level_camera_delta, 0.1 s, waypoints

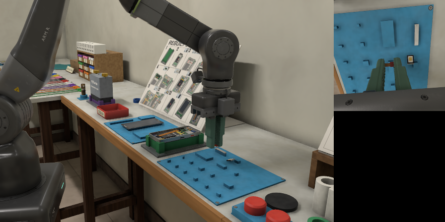R 114 278 728, 0 100 0, 85 0 52, 13. Camera 333, 0 27 96, 100 0 0

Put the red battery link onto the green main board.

R472494552500501500498
